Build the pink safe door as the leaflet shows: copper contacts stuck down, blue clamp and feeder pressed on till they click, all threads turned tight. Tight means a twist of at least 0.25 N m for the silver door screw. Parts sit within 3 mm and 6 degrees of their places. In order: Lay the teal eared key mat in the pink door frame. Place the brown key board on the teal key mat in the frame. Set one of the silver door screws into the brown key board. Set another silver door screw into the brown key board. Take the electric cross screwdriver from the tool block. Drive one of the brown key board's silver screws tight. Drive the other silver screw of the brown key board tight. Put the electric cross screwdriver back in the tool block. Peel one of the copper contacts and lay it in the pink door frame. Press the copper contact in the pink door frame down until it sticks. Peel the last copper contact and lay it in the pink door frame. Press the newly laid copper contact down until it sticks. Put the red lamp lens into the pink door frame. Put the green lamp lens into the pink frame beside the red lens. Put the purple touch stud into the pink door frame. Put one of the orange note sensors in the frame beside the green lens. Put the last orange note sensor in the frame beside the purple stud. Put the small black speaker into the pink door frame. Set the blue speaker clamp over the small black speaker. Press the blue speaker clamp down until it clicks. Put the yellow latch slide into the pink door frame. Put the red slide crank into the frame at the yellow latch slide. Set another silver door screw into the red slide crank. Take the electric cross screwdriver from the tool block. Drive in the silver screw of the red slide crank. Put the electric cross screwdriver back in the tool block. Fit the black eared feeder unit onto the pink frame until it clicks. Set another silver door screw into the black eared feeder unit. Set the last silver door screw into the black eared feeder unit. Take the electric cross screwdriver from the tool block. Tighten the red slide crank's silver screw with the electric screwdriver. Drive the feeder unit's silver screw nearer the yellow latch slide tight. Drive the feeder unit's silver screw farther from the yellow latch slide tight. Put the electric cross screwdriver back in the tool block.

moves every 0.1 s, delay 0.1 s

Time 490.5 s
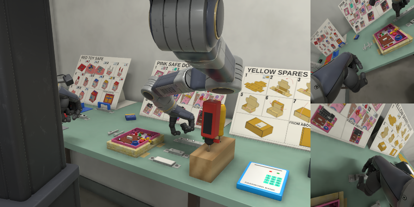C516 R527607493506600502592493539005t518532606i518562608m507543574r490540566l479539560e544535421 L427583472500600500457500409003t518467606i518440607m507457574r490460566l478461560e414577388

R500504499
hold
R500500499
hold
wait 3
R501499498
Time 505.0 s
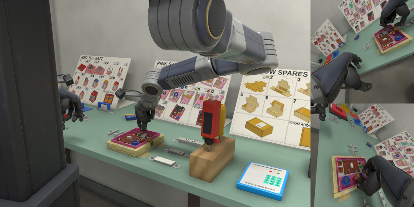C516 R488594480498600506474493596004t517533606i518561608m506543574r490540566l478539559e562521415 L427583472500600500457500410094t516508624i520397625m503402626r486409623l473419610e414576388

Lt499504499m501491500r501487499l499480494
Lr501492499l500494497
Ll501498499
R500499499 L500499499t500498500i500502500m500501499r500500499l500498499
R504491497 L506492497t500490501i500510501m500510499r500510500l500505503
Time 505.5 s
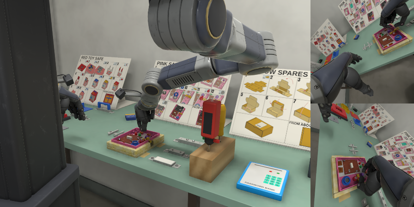C516 R488594480498600506474493596004t517533606i518561608m506543574r490540566l478539559e562521415 L427583472500600500457500410096t515512623i521395624m504394626r488394622l472397603e414576388

R511481494500501500500 L513481494500501500500t500484501i500515501m500512500r500511500l500507504
R518470490500503500500e517478490 L522470491t500492501m500512500r500512500
R522461487500503500500e519472487 L529462489500502500500t500494500m500505500r500504500l500504502
R524457487499503500500e520468484 L531458488500502500500t500497500i500502500m500505500r500504500l500504502
R524458487499503500500e519466482 L531458488500502500500t500495500m499500500l500504502
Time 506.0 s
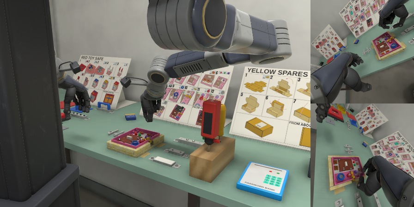C516 R498578475498600506478494597004t517533606i518561608m506543574r490540566l478539559e571509408 L439567468500600500455500411073t515497624i521410625m504408625r488408622l472406607e418575399

R518468490499502500500e514474485 L523469490t500498500m500501500r500501500l500501500
R509483494 L512484494m500502500r500501500l500501500
R503491497 L505492497m500502500
R502493498500501499500 L503493498
R503493497 L504493498500501499500e495497509
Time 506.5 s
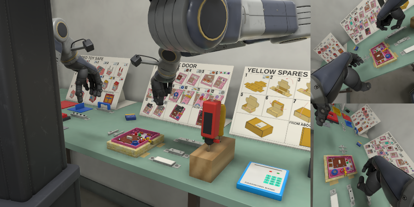C516 R503568472498600505480494598004t517533606i518561608m506543574r490540566l478539559e576501403 L446558465500600500454500411069t515495624i521410625m504410625r488410622l473411609e424573409

R503493497 L505493498e489497510
R503493497 L505492498e486496513
R503493497 L508487500502501498500e477494522
R503493497500501500500 L508488500e463491528
R503493498 L502496497499500501500e454488526
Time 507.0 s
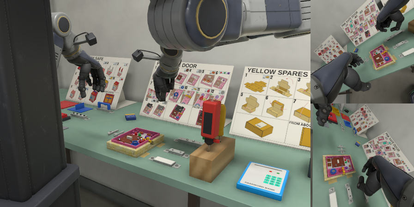C516 R505564471499600506481494598004t517533606i518561608m506543574r490540566l478539559e577498401 L450552465502600502453502412069t515495624i521411625m504410625r488410622l473412609e413570419

R503493498 L500501494e462488519
R503493497 L502498495e478490515
R503493496 L504494496499501500500e488490515
R509485494499501500500 L514487494e485478529
R518471490499503500500 L529479489500502500500e482457551
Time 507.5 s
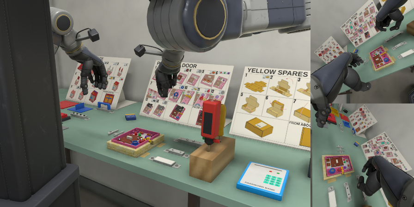C516 R507560469499600505482495598004t517533606i518561608m506543574r490540566l478539559e579494398 L452550463500600499453500412069t515495624i521411625m504410625r488410622l473412609e399562430

R526463486500504500500 L539478484500502500500e494448557
R531465483499503500500e515493463 L545483481500502500500e515454546
R537472480499503500500e516503458 L550489480500502499500e528462534
R542481478499503500500e513501453 L552495480500502499500e530463527
R544490477499503500500e510500450 L551499480500502500500e531460524
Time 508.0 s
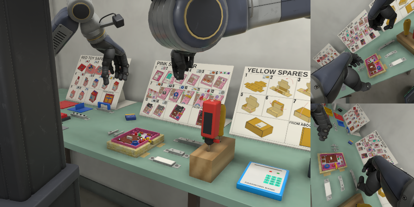C516 R524544461499600504488496599004t517533606i518561608m506543574r490540566l478539559e586489376 L475542454500600500450500414069t515495624i521411625m504410625r488410622l473412609e407537454

R543495476499503500500e507503450 L549499481500502500500e533458521
R543499476499504500500e503506451 L549499481500502499500e535458515
R544500476499504499500e500508453 L549499481500502499500e538460509
R544502476499503499500e497510455 L549499481500502499500e543472500
R543507477499503500500e494512459 L549499481500502499500e544486493
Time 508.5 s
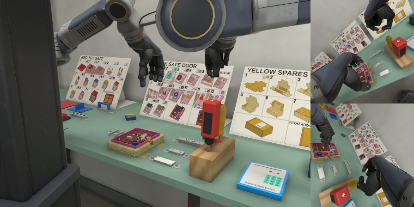C516 R548542448500600503494497600004t517533606i518561608m506543574r490540566l478539559e587493348 L503542444499600500447500415069t515495624i521411625m504410625r488410622l473412609e429516460

R541514478499504500500e493515464 L549499481500502499500e546491487
R538522479499504499500e492518469 L549499481500503499500e544491484
R534529481499503499500e492520475 L548500481e542493481
R530534483499503500500e493518480 L547502481500502499500e539494479
R527537485499503500500e494513484 L539505484500502499500
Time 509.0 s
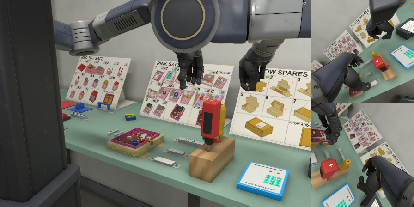C516 R570554437500600501501499600004t517533606i518561608m506543574r490540566l478539559e583502332 L531542434499600500444499417069t515495624i521411625m504410625r488410622l473412609e453511450

R527538485500503499500e493515486 L523508491
R527538485500503499500e493519489 L508508496
R526538485499504499500 L501504499
R521533487499503500500
R514521491500502500500
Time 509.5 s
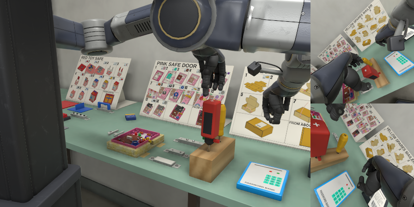C516 R586577428500600500507500600004t517533606i518561608m506543574r490540566l478539559e579512326 L540546431500600500442500418069t515495624i521411625m504410625r488410622l473412609e458512447

R507511495
hold
L498499499
R499498499
hold
hold
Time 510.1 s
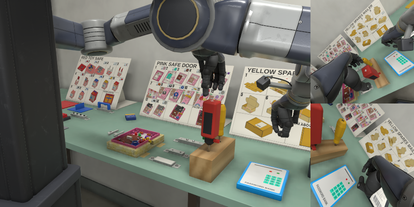C516 R588580427500600500508500600004t517533606i518561608m506543574r490540566l478539559e578514325 L540545430500600500442500418069t515495624i521411625m504410625r488410622l473412609e457512447

hold
hold
R498499500
R497499500
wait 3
L503507505500501500500t500498500i500501500r500504500l500501500
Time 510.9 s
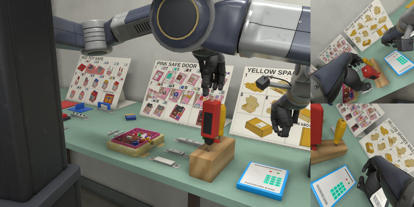C516 R588580427500600500508500600004t517533606i518561608m506543574r490540566l478539559e578514325 L540546430500600500442500418069t515495624i521411625m504410625r488410622l473412609e457512447

L506516509t500493500i500503500m500502500
R499499500 L505521508500501499500t500498500i500501500m500501500
L502521504t500494500i500504500m500503500l499497499
L499521501t500501500i500502500m500503500
L498520499t500496500i500502500m500501500
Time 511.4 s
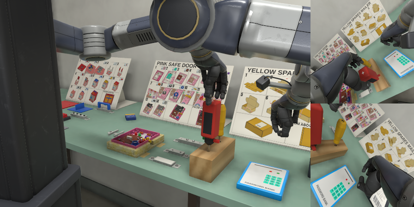C516 R588580427500600500508500600004t517533606i518561608m506543574r490540566l478539559e578514325 L543555434500600500441500419061t515490624i521414625m504413625r488414622l474416611e456518447

L499519499t500502500m500501500
L499519500m500501500e499506499
L499519499
L498519499
L499514499
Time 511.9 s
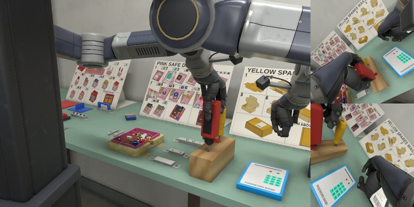C516 R588580427500600500508500600004t517533606i518561608m506543574r490540566l478539559e578514325 L543567434500600500441500419061t515491624i521415625m504414625r488414622l473416611e455522446

L499507500
L499503499
hold
hold
hold
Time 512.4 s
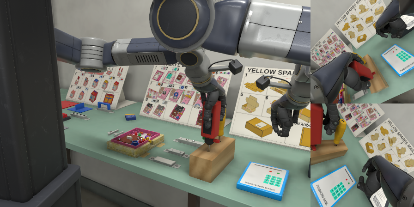C516 R588580427500600500508500600004t517533606i518561608m506543574r490540566l478539559e578514325 L542569434500600500441500419061t515491624i521415625m504414625r488414622l473416611e455524446

hold
hold
L498499499
hold
L498499500
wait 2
Lt500496500i500504500m500504500r500504500l499497499
Lt500495500i500505500m500505500r500505500l499498499
Lt500495500i500505500m500505500r500505500l499498499
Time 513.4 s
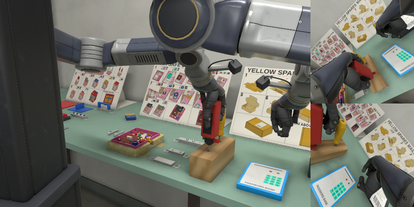C516 R588580427500600500508500600004t517533606i518561608m506543574r490540566l478539559e578514325 L542569434500600500441500419055t515488624i521418625m504418625r488417622l473417611e454524446

Lt500496500i500505500m500505500r500505500l499497498
Lt500496500i500505500m500505500r500505500l499497498
Lt499496500i500505500m500505500r500505500l499497498
Lt499496500i500505500m500505500r500505500l499492498
Lt500496500i500505500m500505500r500505500
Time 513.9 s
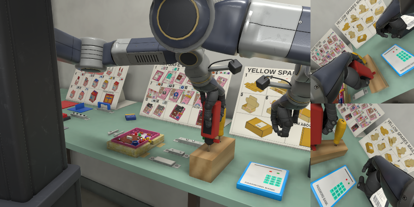C516 R588580427500600500508500600004t517533606i518561608m506543574r490540566l478539559e578514325 L542569434500600500441500419042t515482624i521425625m504425625r488425622l473416611e454524446

Lt500496500i500505500m500505500r500505500
Lt500499500i500501500m500501500r500506500
Lt501483496i500508498m500503498
Lt503466489i499516495m500507497r500504499l500501500
Lt505455482i499522493m500511496r500507498l500502501
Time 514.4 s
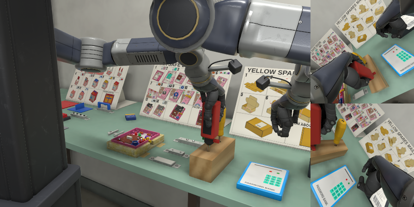C516 R588580427500600500508500600004t517533606i518561608m506543574r490540566l478539559e578514325 L542569434500600500441500419036t516479624i521428625m504428625r487429622l472411609e454524446

Lt504458483i499523493l500502501
Lt503458483i500525492m501513496l500503501
Lr501507498l500501500
hold
R497498499 L499498499
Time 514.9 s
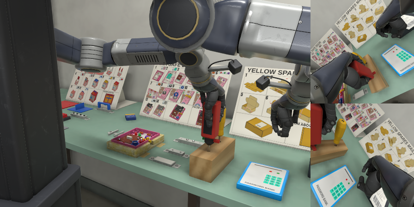C516 R588580427500600500508500600004t517533606i518561608m506543574r490540566l478539559e578514325 L542569434500600500441500419035t516479624i522428625m504428625r487429622l473416611e454524446

R488493500500502500500 L499492499
R477487501500503500500 L499484499
R466481502500504499500 L499476499
R458477502500506499500e504488504 L498470499e504484502
R455476502500506500500e505491507 L498468499e505482502
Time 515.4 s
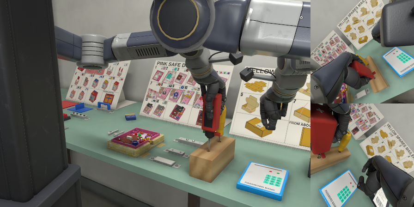C516 R572571428501600500516500599004t517533606i518561608m506543574r490540566l478539559e579510325 L542559434500600500441500419035t516479624i522428625m504428625r487430622l473416611e455520447

R455477502500506501500e506496512 L498469500e505484501
R456477503500506501500 L499468499e505485500
R456476503500506500500 L498466500e504482501
R456476502500506500500 L492466505501502500500t501458482
R455477502500507500500 L483471511500505500500
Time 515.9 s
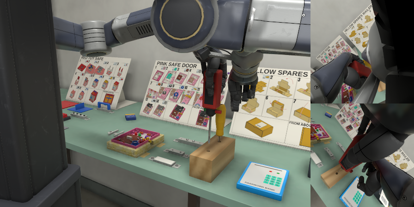C516 R549558430500600500527499596004t517533606i518561608m506543574r490540566l478539559e584508336 L540542436500600500440500420035t516479624i522428625m504428625r487429622l473416611e456511448

R454477503499506501500e514491554 L472487521500509500500
R452476503499505501500e510485566 L463503528500512499500
R453476503499505499500e506480575 L458512532499513499500
R457478503500506499500e497480576 L457512532499513499500
R468483501500504500500e492484556 L458511531500513500500
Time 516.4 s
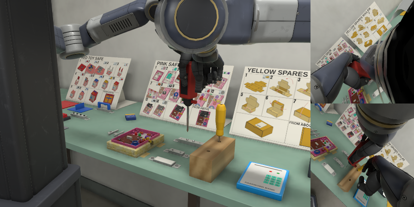C516 R528547432500600500537499593004t517533606i518561608m506543574r490540566l478539559e588500371 L522544450502600499425501434035t515479624i522429625m505429625r487429622l473416611e431517459

R480490499499502500500 L458512531500513500500
R491496498499501500500 L458512530500513500500e445519499
L459510531500512499500e446514495
L459511532500512499500e450513491
L459512531499513500500e457514488
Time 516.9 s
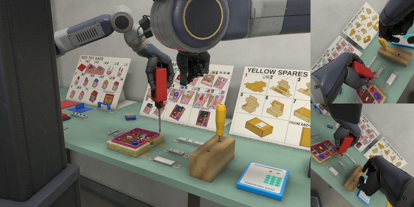C516 R523545432500600500539500592004t517533606i518561608m506543574r490540566l478539559e586497380 L498552470503600498410502456035t515479624i522429625m505429625r487429622l473415610e401526458

L463513528500512500500e465514487
R499499499 L470514523500509500500e475511489
L483511512500505500500e487507493
L494506503e496503497
hold
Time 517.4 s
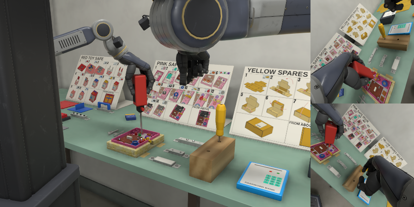C516 R523544432500600500539500592004t517533606i518561608m506543574r490540566l478539559e586497380 L488558478503600498406502466035t515479624i522429625m505429625r487429622l473415610e390531453

hold
hold
hold
hold
L500501498
L501503498501500500500
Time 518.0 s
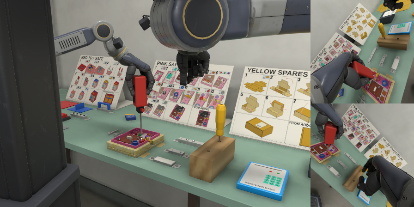C516 R523544432500600500539500592004t517533606i518561608m506543574r490540566l478539559e586497380 L488558478503600498406502466035t515479624i522429625m505429625r487429622l473415610e390531453

L501503498
L500502499
L500501499
hold
Lt503457482i498523493m500512497r501508498l500497499
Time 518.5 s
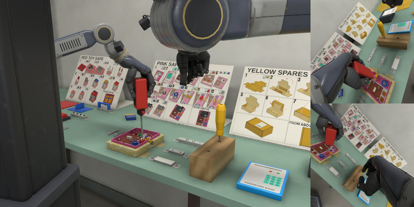C516 R523544432500600500539500592004t517533606i518561608m506543574r490540566l478539559e586497380 L488560478503600498406502466035t515479624i522429625m505429625r487429622l473415610e390532453

hold
hold
hold
L499499499501500501500
L498499499
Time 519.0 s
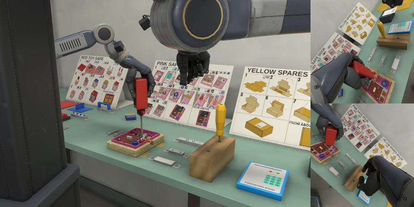C516 R523544432500600500539500592004t517533606i518561608m506543574r490540566l478539559e586497380 L488560478502600499406501466035t515479624i520428625m504428625r488429622l473414610e390532453

hold
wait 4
L500499498
hold
hold
hold
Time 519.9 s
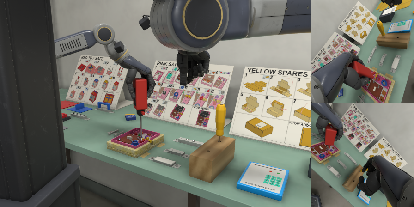C516 R523544432500600500539500592004t517533606i518561608m506543574r490540566l478539559e586497380 L488561477502600499406501466035t515479624i520428625m504428625r488429622l473414610e390532453

L500500500500499500500
L500501502
L498501501
hold
L498499497
L498499497
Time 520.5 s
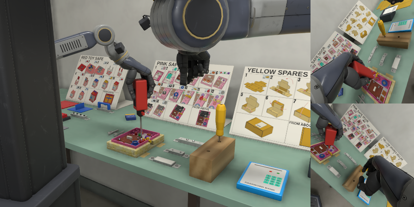C516 R523544432500600500539500592004t517533606i518561608m506543574r490540566l478539559e586497380 L488561478502600499406501465035t515479624i520428625m504428625r488429622l473414610e390533453

L499499497
L501499498
hold
L501499500
L500499501
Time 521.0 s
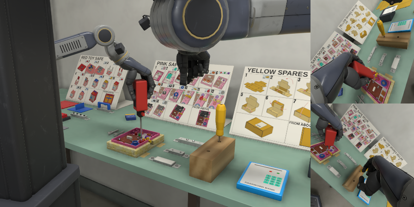C516 R523544432500600500539500592004t517533606i518561608m506543574r490540566l478539559e586497380 L488562478502600499406501465035t515479624i520428625m504428625r488429622l473413610e390533453

L499498501
L498498500
L498499499500500499500
L498499498
L498499497
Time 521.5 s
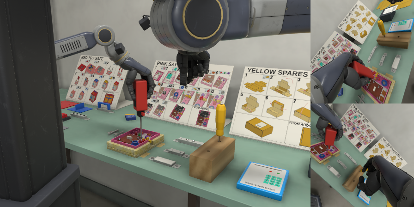C516 R523544432500600500539500592004t517533606i518561608m506543574r490540566l478539559e586497380 L488562478502600499406502465035t515479624i520428625m504428625r488429622l473413610e390533452

L499500498
L501500499t502458483m500512496
hold
L500501499
L499501500
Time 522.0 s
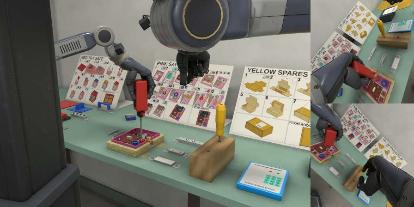C516 R523544432500600500539500592004t517533606i518561608m506543574r490540566l478539559e586497380 L488562478502600499406502465035t515479624i520428625m503429625r488429622l473413610e390533452

L499502500
L499503499
L499504499
L499505499
L499506499
hold
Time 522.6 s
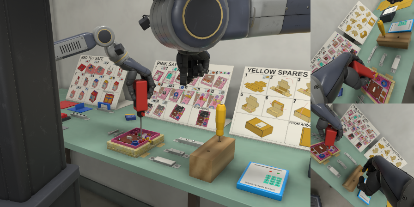C516 R523544432500600500539500592004t517533606i518561608m506543574r490540566l478539559e586497380 L488562478503600499406502465035t515479624i520428625m503429625r488429622l473413610e390534452

hold
hold
hold
hold
hold
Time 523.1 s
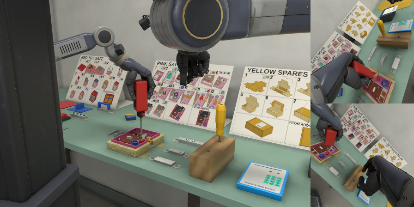C516 R523544432500600500539500592004t517533606i518561608m506543574r490540566l478539559e586497380 L488562478502600499406502465035t515479624i520428625m503429625r488429622l473413610e390534452

L499505499
Lt501458483
L499505499
hold
hold
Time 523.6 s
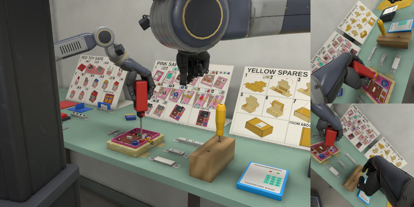C516 R523544432500600500539500592004t517533606i518561608m506543574r490540566l478539559e586497380 L488563478502600499406502465035t515479624i520428625m503429625r488429622l473413610e390534452

hold
L499505499
hold
hold
L499505498
